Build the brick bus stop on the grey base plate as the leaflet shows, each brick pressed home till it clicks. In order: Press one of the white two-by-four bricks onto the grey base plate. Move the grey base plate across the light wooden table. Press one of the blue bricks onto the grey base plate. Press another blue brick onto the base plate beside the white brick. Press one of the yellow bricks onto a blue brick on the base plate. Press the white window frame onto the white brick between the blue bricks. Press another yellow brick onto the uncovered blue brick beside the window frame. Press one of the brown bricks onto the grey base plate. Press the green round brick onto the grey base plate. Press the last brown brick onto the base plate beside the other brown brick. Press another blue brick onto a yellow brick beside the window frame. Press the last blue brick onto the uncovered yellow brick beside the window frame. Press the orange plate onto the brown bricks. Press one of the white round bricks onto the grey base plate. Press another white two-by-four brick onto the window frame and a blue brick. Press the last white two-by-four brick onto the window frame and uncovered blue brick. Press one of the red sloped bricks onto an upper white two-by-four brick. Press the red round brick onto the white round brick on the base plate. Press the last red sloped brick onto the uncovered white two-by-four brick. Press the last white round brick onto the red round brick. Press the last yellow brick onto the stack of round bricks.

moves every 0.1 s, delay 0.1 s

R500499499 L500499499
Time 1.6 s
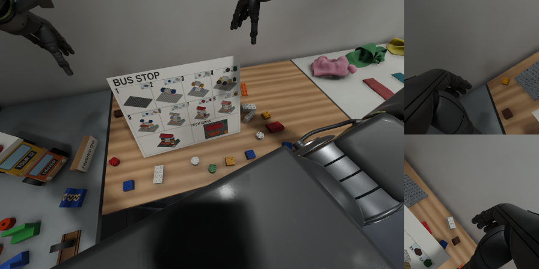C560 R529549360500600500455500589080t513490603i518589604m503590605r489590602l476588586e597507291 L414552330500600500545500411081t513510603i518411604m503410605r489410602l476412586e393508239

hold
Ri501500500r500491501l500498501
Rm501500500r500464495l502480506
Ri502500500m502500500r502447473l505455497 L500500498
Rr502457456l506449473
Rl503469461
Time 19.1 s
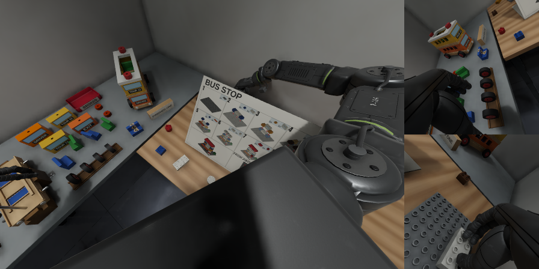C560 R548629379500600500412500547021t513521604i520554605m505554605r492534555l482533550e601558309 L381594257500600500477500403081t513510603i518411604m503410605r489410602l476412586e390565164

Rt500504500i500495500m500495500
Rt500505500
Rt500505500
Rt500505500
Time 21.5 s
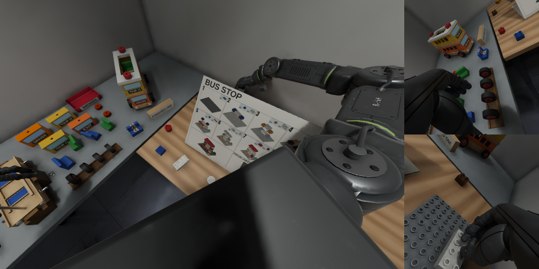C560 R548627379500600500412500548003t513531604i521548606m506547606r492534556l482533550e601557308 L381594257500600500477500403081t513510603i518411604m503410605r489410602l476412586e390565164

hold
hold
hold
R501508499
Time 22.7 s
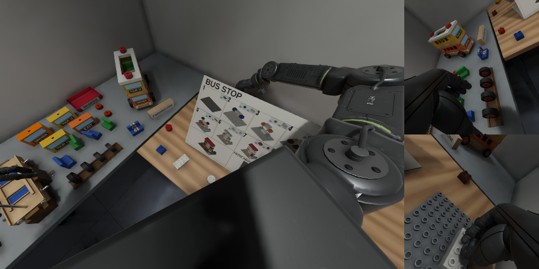C560 R548631380500600501412499548002t512531604i519545605m506546604r492534556l482533550e600558311 L381594257501600500477501403081t513510603i518411604m503410605r489410602l476412586e390565165

R502494499i501503501
R502485499
R501477499i501503502
R501479498i500500501m501500500
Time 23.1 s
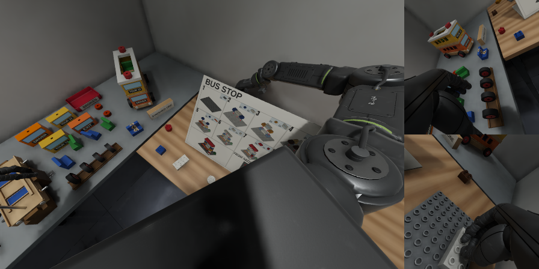C560 R548630379500600500412500548003t513532604i520548605m505547605r492534556l482533550e600557309 L381593257500600500477500403081t513510603i518411604m503410605r489410602l476412586e390565164

R500486498i500499500
R500494499i499498499
hold
hold
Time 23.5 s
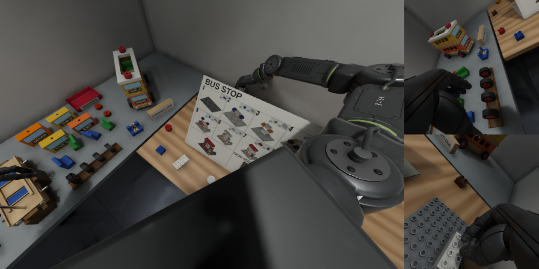C560 R548625379500600500412500547003t513531604i520547606m506548605r492534556l482533550e601556309 L381593257500600500477500403081t513510603i518411604m503410605r489410602l476412586e390565164

hold
R500499499500504500500t500497500i500503500m500503500
R500500499500508500500t500491500i500509500m500508500
R500500499500513500500t500486500i500514500m500513500
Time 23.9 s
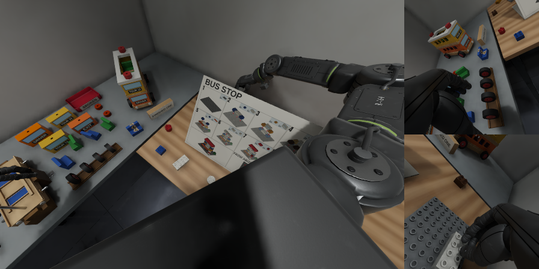C560 R548625379500600500412500548003t513531604i520547605m506548605r492534556l482533550e601556308 L381593257500600500477500403081t513510603i518411604m503410605r489410602l476412586e390565164

R501501499500517500500t500483500i500517500m500516500
R500500499500521500500i500513500m500513500
R500500499500523500500
R500500499500524500500
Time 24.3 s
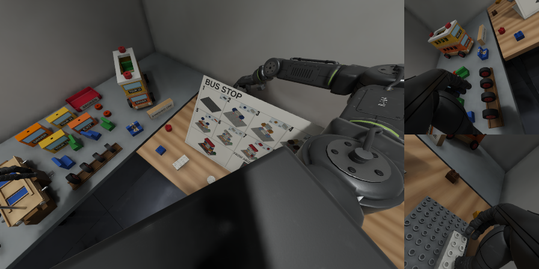C560 R548625379500600500422500562038t513514604i520565605m506565605r492534556l482533550e603555307 L381593257500600500477500403081t513510603i518411604m503410605r489410602l476412586e390565164

R500500499501525500500
R500500499501525500500
R499500499501525501500
R500500499500525501500
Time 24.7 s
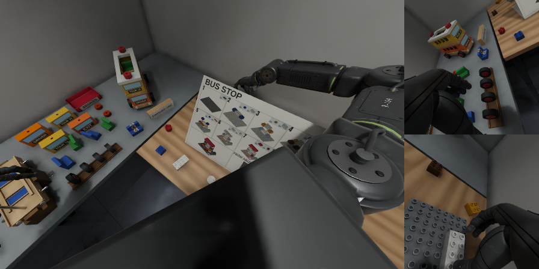C560 R548626379501600500441501581044t513511604i520568605m506568605r492534556l482533550e604555305 L381593257500600500477500403081t513510603i518411604m503410605r489410602l476412586e390565164

R500500500500525501500
R500500500500526500500
R500500500501526500500
R500500499501525500500
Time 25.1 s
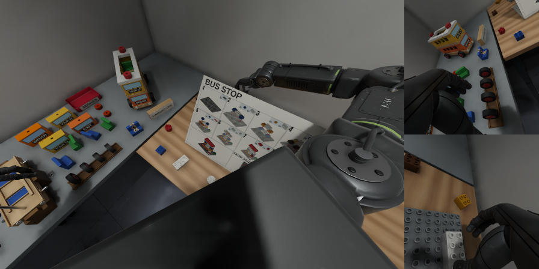C560 R548626379500600499465501594044t513511604i520568605m506568605r492534556l482533550e604555306 L381593257500600500477500403081t513510603i518411604m503410605r489410602l476412586e390565164

R500500500501525500500
R500499500501525500500e492499510
R500500500500525500500
R500500500500525500500
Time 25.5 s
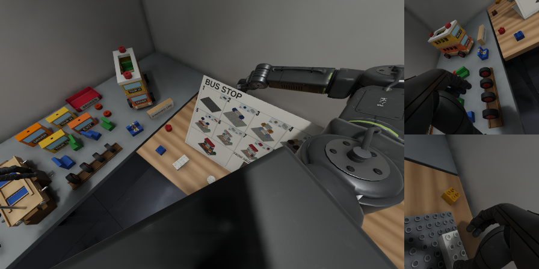C560 R548626379500600500488500599044t513511604i520568605m506568605r492534556l482533550e602556307 L381593257500600500477500403081t513510603i518411604m503410605r489410602l476412586e390565164

R500500499500525500500
R500500499500525500500
R501500499500525500500
R500501499500524500500
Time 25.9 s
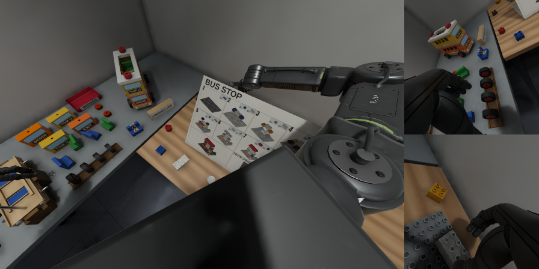C560 R548627379500600500519500598044t513511604i520568605m506568605r492534556l482533550e599556311 L381594257500600500477500403081t513510603i518411604m503410605r489410602l476412586e390565164

R501501499500522500500
R500503499500517500500
R500505499500512499500
R500505499500507499500
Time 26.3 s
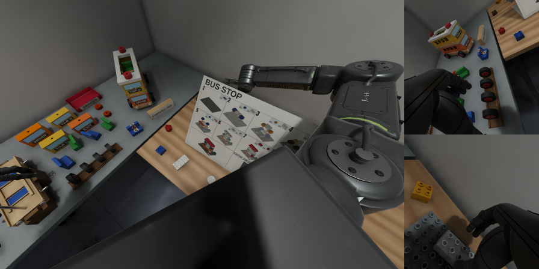C560 R548627379500600500542500591044t513511604i520568605m506568605r492534556l482533550e596558314 L381594257500600500477500403081t513510603i518411604m503410605r489410602l476412586e390565164

hold
hold
hold
hold
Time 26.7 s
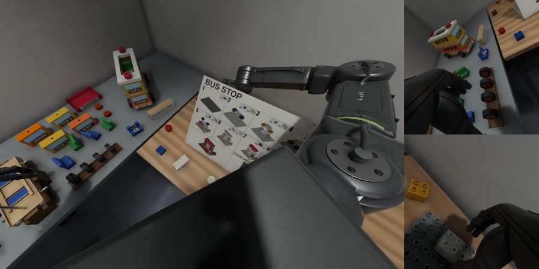C560 R548628379500600500548500588044t513511604i520568605m506568605r492534556l482533550e594558315 L381594257500600500477500403081t513510603i518411604m503410605r489410602l476412586e390565164

R500506500
R500513500
R500518499
R501518499
R501512499
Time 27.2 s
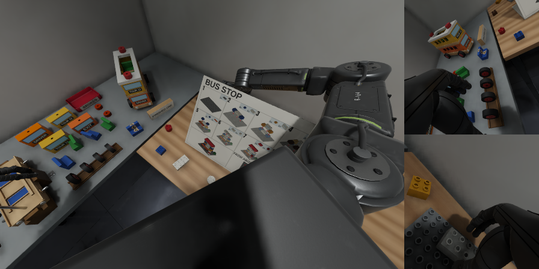C560 R548632379501600500547500588044t513511604i520568605m506568605r492534556l482533550e593559316 L381594257500600500477500403081t513510603i518411604m503410605r489410602l476412586e390565164

hold
R500502499501500501500
hold
hold
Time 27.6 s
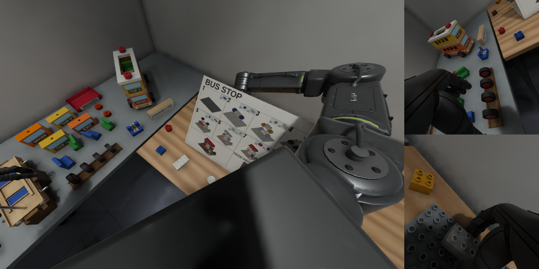C560 R548635379500600500548500588044t513511604i520568605m506568605r492534556l482533550e593560316 L381594257500600500477500403081t513510603i518411604m503410605r489410602l476412586e390565164

R501500500500500500500
hold
hold
R500499499t500504500i500497500m500497500
Rt500509500i500492500m500492500
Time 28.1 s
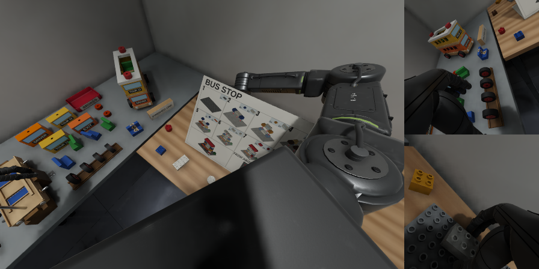C560 R548635379500600500547500588044t513511604i520568605m506568605r492534556l482533550e593561316 L381594257500600500477500403081t513510603i518411604m503410605r489410602l476412586e390565164

Rt500512500i500488500m500488500
Rt500505500i500498500m500498500
Rt501514497i499494499m499494498r500500498l501500498
Rt502526491i499489497m499489495
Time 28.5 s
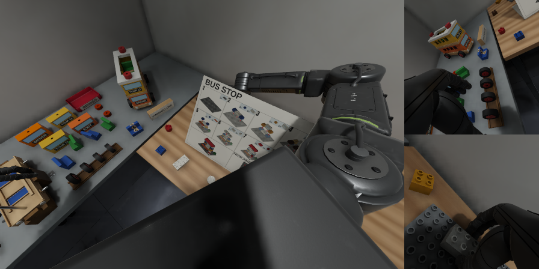C560 R548635379500600500548500588029t513518605i520560606m506560606r492534556l482533550e593561316 L381594257500600500477500403081t513510603i518411604m503410605r489410602l476412586e390565164

R501498499t503531487i499484495m499485494r500500497
R501491499l500500498
R501482499t503531487i498482494m499483493r500500498
R500473500i498482495r500500498l500500498
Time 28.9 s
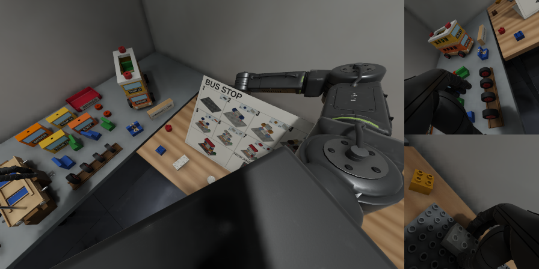C560 R548634379500600500548500588026t513522604i520560605m505560605r492534553l482533548e593560316 L381594257500600500477500403081t513510603i518411604m503410605r489410602l476412586e390565164

R500467500m500483494r500500498l501500498
R500468499t503530488i498484496m500484495r500500498
R500472499t503529489m500485495r500500498l500501498
R501481499t503527490i498485496m499486495r500500498
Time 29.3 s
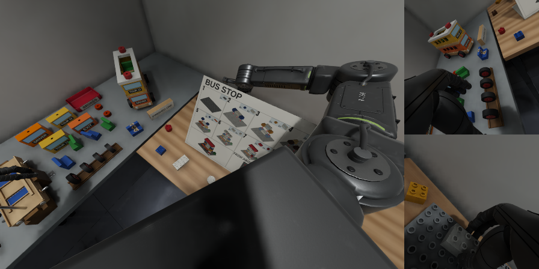C560 R548626379500600500548500588025t512521604i520559605m506560605r492534550l483533545e595558315 L381594257500600500477500403081t513510603i518411604m503410605r489410602l476412586e390565164

Rt503526491i498486496r500501498
Rt503524491i499487496m499487495l500501499
Rt502524492m500488496
Rt502523492i499488497r499501499l500501499
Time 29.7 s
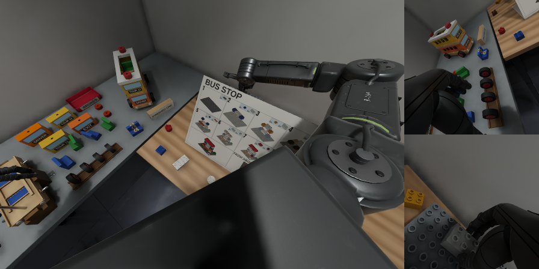C560 R548621379500600500548500588026t513521604i519559605m505560605r492534548l482534544e596557314 L381594257500600500477500403081t513510603i518411604m503410605r489410602l476412586e390565164

hold
B499500499
Rr500501499 B492498490
B478494473
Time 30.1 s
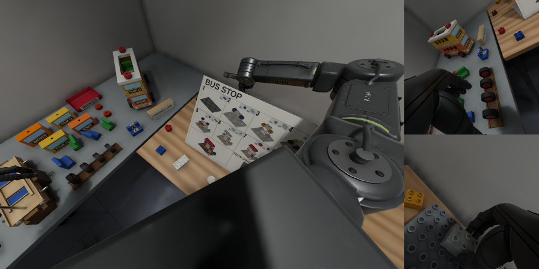C560 R548621379500600500548500588026t513521604i520560605m506560605r491535547l482535543e596557314 L381594257500600500477500403081t513510603i518411604m503410605r489410602l476412586e390565164

B463490455
B453488443
B449488439
B452488443
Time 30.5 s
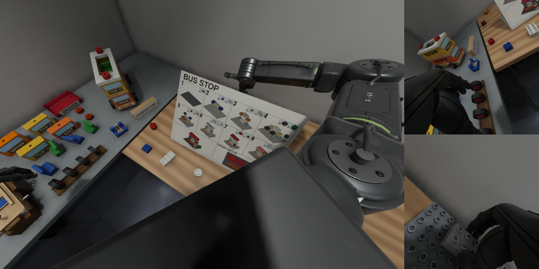C560 R549621378500600500548500588026t513521604i520560605m506560605r491536547l482535543e597556313 L382593256500600500477500403081t513510603i518411604m503410605r489410602l476412586e391566163

B462490454
B477494471
B491498488
hold
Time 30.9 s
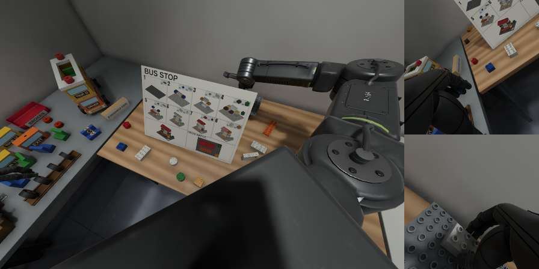C560 R547621380499600500547500588026t513521604i520560605m506560605r491536547l482535543e594557315 L381593257500600500477500403081t513510603i518411604m503410605r489410602l476412586e388565165

hold
hold
hold
hold
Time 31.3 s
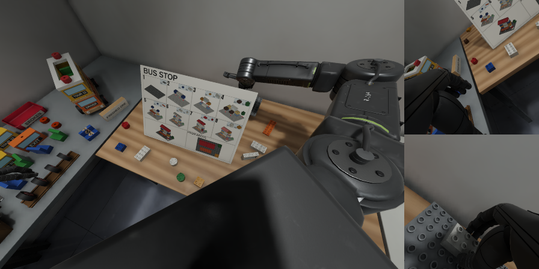C560 R548621379500600500548500588026t513521604i520560605m506560605r491536547l482535543e596557313 L382594257501600500477500403081t513510603i518411604m503410605r489410602l476412586e390565164

hold
hold
hold
hold
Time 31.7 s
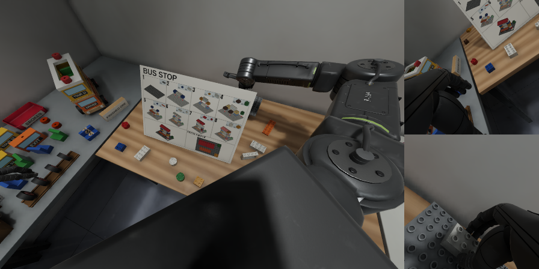C560 R548621379500600500548500588026t513521604i520560605m506560605r491536547l482535543e596557314 L381594257500600500477500403081t513510603i518411604m503410605r489410602l476412586e390565164

R509499490500499500500
R517500481t503530488i498484495m499485494
R529501468500497500500t503532487i498483495m499484494
R538502458500496500500t503532486m499484493
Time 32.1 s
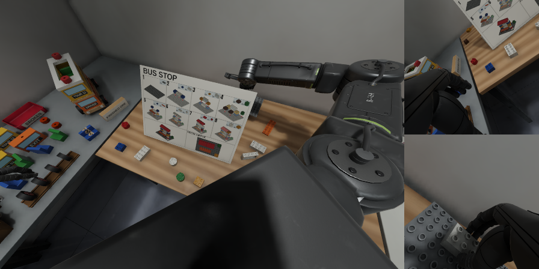C560 R550621377500600500547500588026t513521604i520560605m506560605r491536547l482535543e598556312 L381594257500600500477500403081t513510603i518411604m503410605r489410602l476412586e390565164

R546502450500496500500
R549502445500495500500
R551502443499495500500
R551503442499495500500e532481430
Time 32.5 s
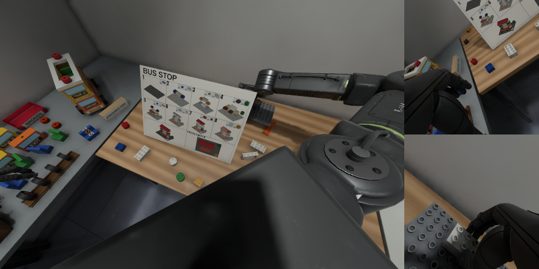C560 R563622363500600501543499590025t513521604i519559605m506559605r491536547l482535543e610553297 L381594257500600500477500403081t513510603i518411604m503410605r489410602l476412586e390565164

R551503442499495500500
R551503442499495500500
R551503442499495500500
R551503442499495500500
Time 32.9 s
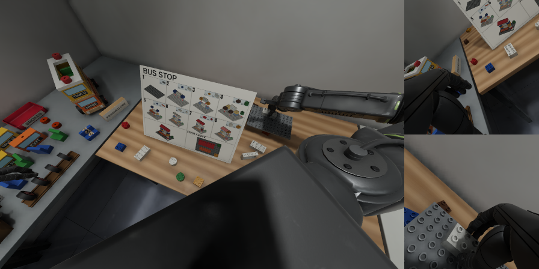C560 R579623346500600500538500593025t513521604i519559605m506559605r491536547l482535543e619547275 L381594257500600500477500403081t513510603i518411604m503410605r489410602l476412586e390565164

R551503442500495500500
R551505444500496500500e494474431
R547512448500496500500e491484444
R540521455499496500500e493495456
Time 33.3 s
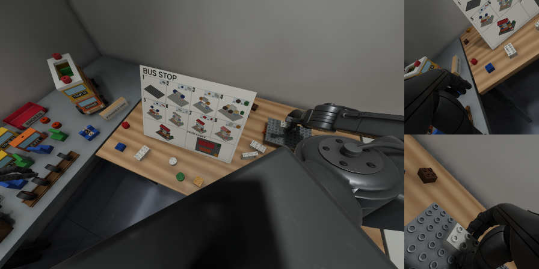C560 R595625328500600501533499595025t513521604i519559605m506559605r491536547l482535543e620538252 L381594257500600500477500403081t513510603i518411604m503410605r489410602l476412586e390565165

R528528469499496500500e497507473
R516529482e500517489
R507522492e502514496
hold
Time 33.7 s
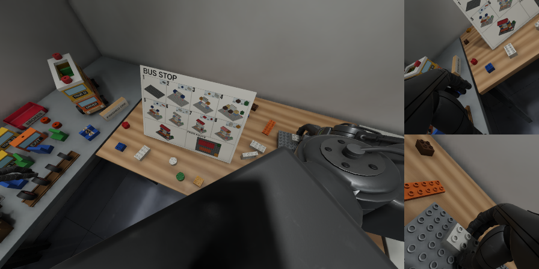C560 R606632317500600500529500596025t513521604i519559605m506559605r491536547l482535543e618539241 L381594257500600500477500403081t513510603i518411604m503410605r489410602l476412586e390565165

hold
hold
hold
hold
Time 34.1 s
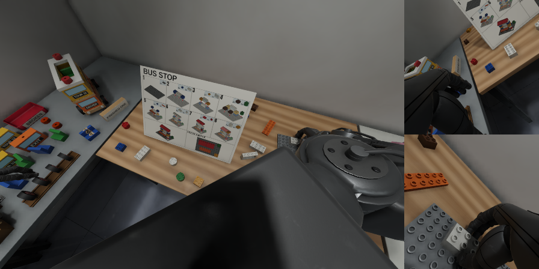C560 R606635316500600500528500596025t513521604i519560605m506560605r491536547l482535543e618541241 L381594257500600500477500403081t513510603i518411604m503410605r489410602l476412586e390565165

hold
hold
R500500501
R500501501
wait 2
Rt502525491i499487497m499488496
Rt500509498i500495499m500496499
Rt500499500i500501500m500501500
Rt500499500i500501500
Rt500499500i500502500m500502500
Rt500498500i500502500m500502500
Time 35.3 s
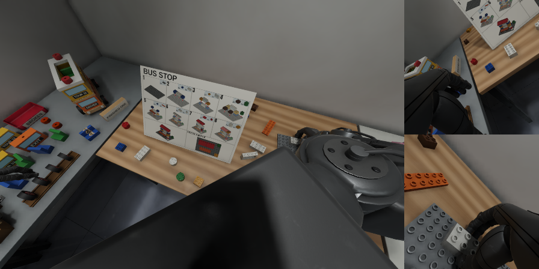C560 R606636316500600500528500596029t513519604i520561605m505561605r491536547l482535543e619541241 L381594257500600500477500403081t513510603i518411604m503410605r489410602l476412586e390565165

Rt500494500i500505500m500505500r500499501l500499501
Rt500491500i500507500m500507500r500498503l500500502
Rt500494500i500504500m500504500r500499505l500499503
Rl501498504
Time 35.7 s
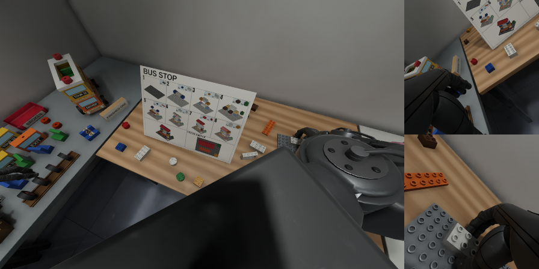C560 R606636316500600500528500596040t512514605i520566605m505566605r492535548l482535544e619541241 L381594257500600500477500403081t513510603i518411604m503410605r489410602l476412586e390565165

Rr500500502l501498504
Rr500500502
hold
Rr500500502l500500502
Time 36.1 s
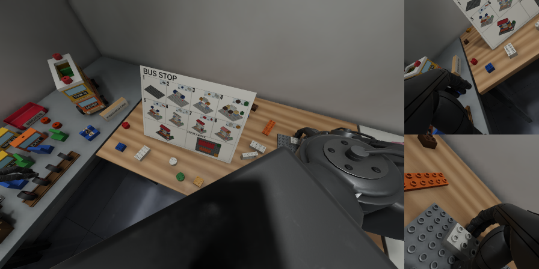C560 R606636316500600500528500596044t512511604i520568605m505568605r492534553l482533549e619541241 L381594257500600500477500403081t513510603i518411604m503410605r489410602l476412586e390565165

Rr500500502
hold
R500498500r500500501
R500488500
R500476500
R500462500
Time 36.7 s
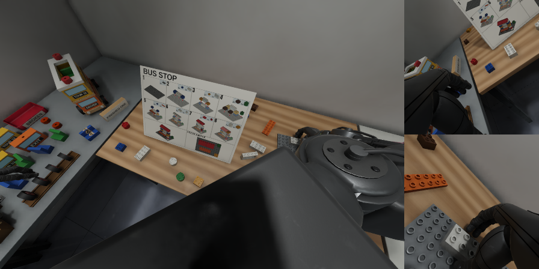C560 R606634316500600500528500596044t512511604i520568605m505568605r492534555l482533550e618541241 L381594257500600500477500403081t513510603i518411604m503410605r489410602l476412586e390565165

R500454500
R499454501
R499461500
R500474500
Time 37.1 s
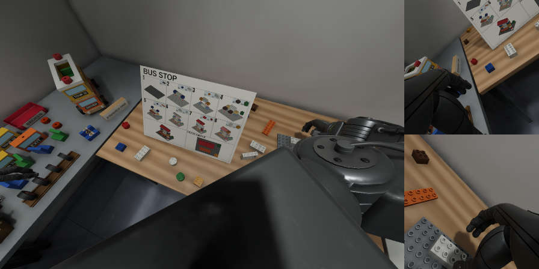C560 R606621316500600500529500596044t512511604i520568605m505568605r492534555l482533550e615528240 L381594257500600500477500403081t513510603i518411604m503410605r489410602l476412586e390565165

hold
hold
hold
hold
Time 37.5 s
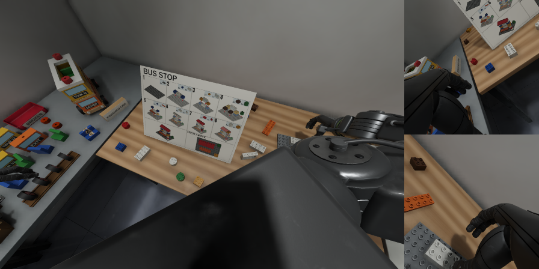C560 R606616316500600500528500596044t512511604i520568605m505568605r492534555l482533550e613522240 L381594257500600500477500403081t513510603i518411604m503410605r489410602l476412586e390565165

hold
B498501494
B495503485
B491505473
B487506463
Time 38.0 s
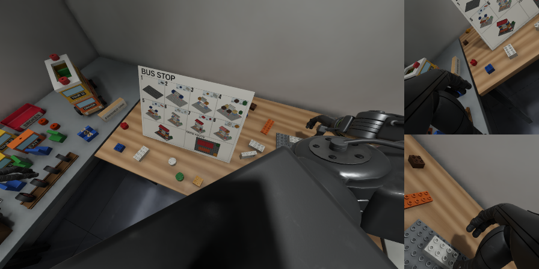C560 R606616316500600500528500596044t512511604i520568605m505568605r492534555l482533550e613522239 L381594257500600500477500403081t513510603i518411604m503410605r489410602l476412586e390565164

B484508453
B481510444
B479511436
B477512430
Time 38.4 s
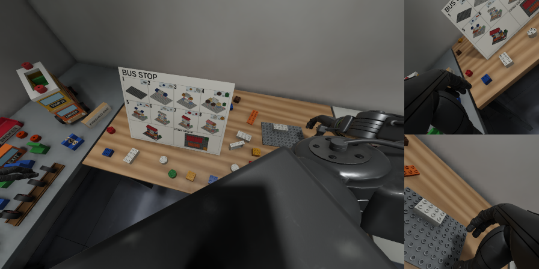C560 R606616316500600500528500596044t512511604i520568605m505568605r492534555l482533550e613522239 L381594257500600500477500403081t513510603i518411604m503410605r489410602l476412586e390565164

B475513426
B474514422
B473515420
B473515420
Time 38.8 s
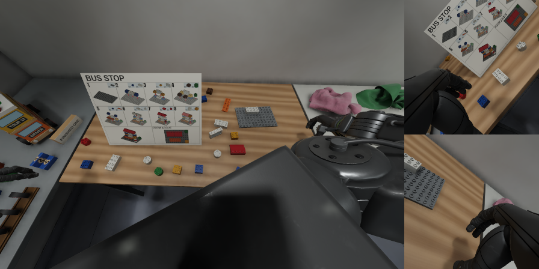C560 R606616316500600500528500596044t512511604i520568605m505568605r492534555l482533550e613522239 L381594257500600500477500403081t513510603i518411604m503410605r489410602l476412586e390565164

B474514423
B476513426
R499500501 B477513430
B479512436
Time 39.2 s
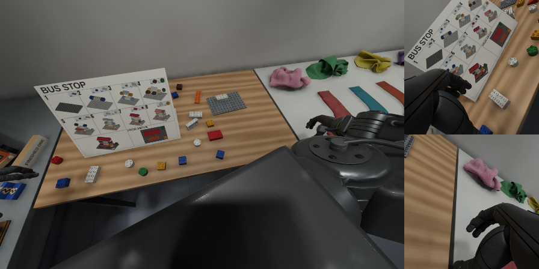C560 R606616316500600500528500596044t512511604i520568605m505568605r492534555l482533550e613522240 L381594257500600500477500403081t513510603i518411604m503410605r489410602l476412586e390565165

B481510444
B484508453
B487506462
B491504473
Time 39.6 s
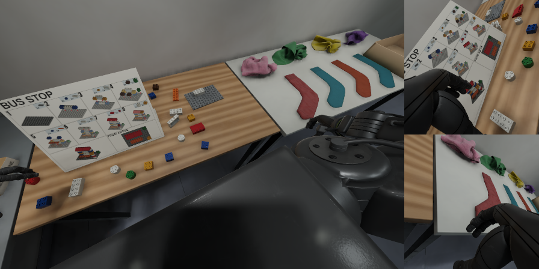C560 R606616316500600500528500596044t512511604i520568605m505568605r492534555l482533550e613522237 L381594257500600500477500403081t513510603i518411604m503410605r489410602l476412586e389565166

B495503484
hold
hold
hold
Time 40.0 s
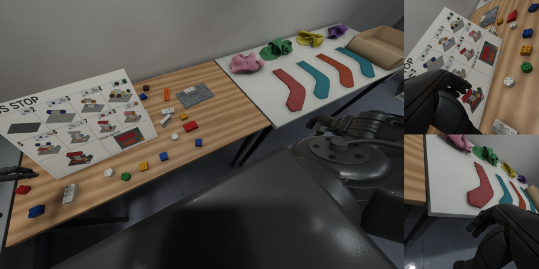C560 R606616316500600500528500596044t512511604i520568605m505568605r492534555l482533550e613522240 L381594257500600500477500403081t513510603i518411604m503410605r489410602l476412586e390565165

hold
hold
hold
hold
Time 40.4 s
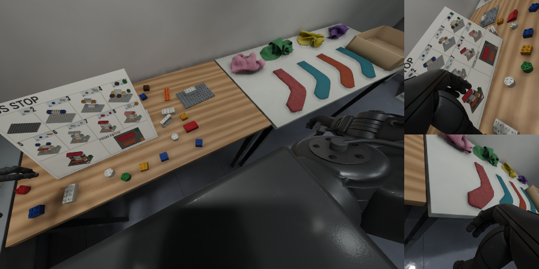C560 R606616316500600500528500596044t512511604i520568605m505568605r492534555l482533550e613522240 L381594257500600500477500403081t513510603i518411604m503410605r489410602l476412586e390565165

R491500504500496500500
R480501508500491500500
R465502515500485500500
R454503519500481500500
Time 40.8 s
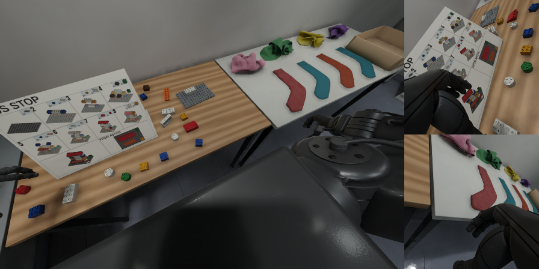C560 R603616317500600500523500597044t512511604i520568605m505568605r492534555l482533550e613522241 L381594257500600500477500403081t513510603i518411604m503410605r489410602l476412586e390565165

R446503523500477500500
R442503524500475500500
R439503525500474501500
R438503525500474501500
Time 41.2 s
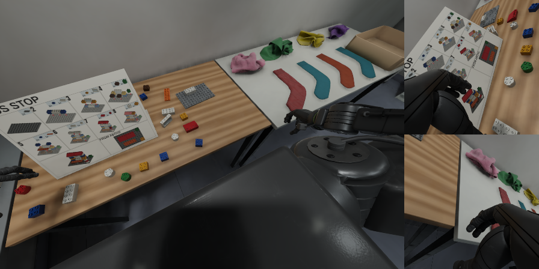C560 R586617325501600500499500600044t512511604i520568605m505568605r492534555l482533550e616524251 L381594257500600500477500403081t513510603i518411604m503410605r489410602l476412586e390565165

R437503525500474501500
R438503525500473500500
R438503526501473501500
R438503525501473501500
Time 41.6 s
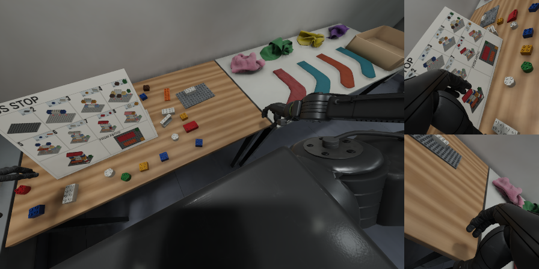C560 R567618332501600499470501596044t512511604i520568605m505568605r492534555l482533550e617528267 L381594257500600500477500403081t513510603i518411604m503410605r489410602l476412586e390565164

R437503524501474501500
R437503522500474501500
R436503515500474501500
R435502505500474501500
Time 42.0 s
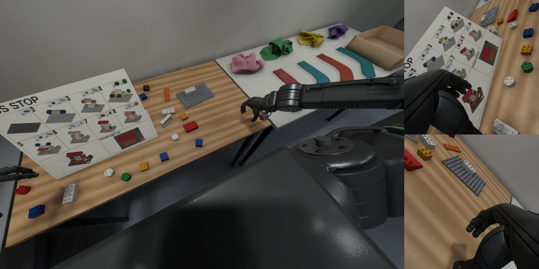C560 R547619340501600499444501583044t512511604i520568605m505568605r492534555l482533550e615537284 L381594257500600500477500403081t513510603i518411604m503410605r489410602l476412586e390565164

R436502493501474501500
R437502481501473501500
R439502473500473501500
R440502468500473500500
